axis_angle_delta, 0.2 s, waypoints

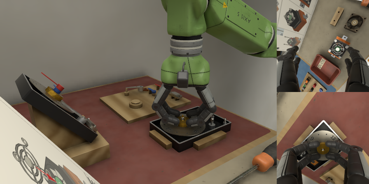R 485 -429 27, 0 0 -100, 42 -91 0, 12, tips 18 -14 131, 18 14 130, -18 14 131, -18 -14 130. L 611 -56 147, 39 -19 -90, -92 -10 -38, 126, tips 18 74 147, 18 -74 147, -18 -74 147, -18 74 147. Camera 887 -235 273, -74 -57 -37, -60 80 -3

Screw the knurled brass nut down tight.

right position: 0.0 0.0 0.0; rotation: 0.01 0.01 1.00 4.0; gripper: 2.5; thumb: 0.0 -0.6 -0.1; index: 0.0 0.8 0.0; middle: 0.0 0.5 0.0; ring: 0.0 -0.6 0.0
